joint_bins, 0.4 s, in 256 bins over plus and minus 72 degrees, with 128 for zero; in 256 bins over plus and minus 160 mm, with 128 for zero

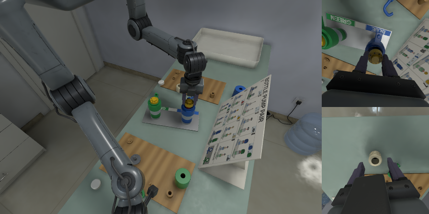R joints 9 -4 27 69 30 -73 25, 409 -404 70, 0 0 -100, -98 -17 0, 68. L joints -5 0 -16 96 -32 -92 -23, 367 101 163, 0 0 -100, 95 33 0, 40. Torso joints 689. Base. Camera 507 -407 724, -33 56 -76, 89 46 -4

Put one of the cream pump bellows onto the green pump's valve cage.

132 128 133 117 123 136 129 186 129 130 127 124 123 132 121 61 128 128 128 128
